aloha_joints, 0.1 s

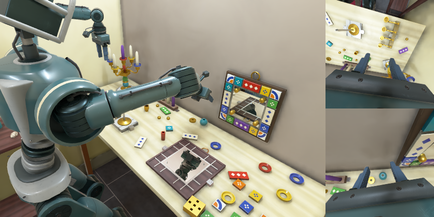R joints 100 21 -125 70 -121 35 69, 716 -155 176, 74 4 -67, 12 -99 7, 58. L joints -25 127 31 103 122 -83 29, 420 340 336, 0 0 -100, 0 100 0, 55. Torso joints 404. Base. Camera -93 -714 707, 57 63 -53, 74 -67 1
[-0.443, 2.223, 0.538, 1.793, 2.138, -1.450, 0.503, 0.50, 1.742, 0.373, -2.186, 1.220, -2.117, 0.614, 1.199, 0.53, 0.404, 0.000, 0.000, 0.000]

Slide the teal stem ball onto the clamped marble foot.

[-0.445, 2.223, 0.537, 1.795, 2.136, -1.447, 0.505, 0.50, 1.601, 0.344, -2.156, 1.150, -2.349, 0.619, 1.474, 0.53, 0.406, 0.000, 0.000, 0.000]
